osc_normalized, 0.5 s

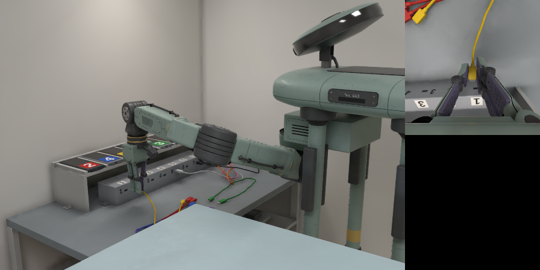R 636 305 71, 1 0 -100, -3 100 0, 15. Base. Camera -461 1153 570, 67 -70 -23, -73 -69 -2

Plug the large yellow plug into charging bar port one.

[0.079, 0.035, -0.056, -0.007, 0.005, 0.102, 0.99, 0.000, 0.000, 0.000]
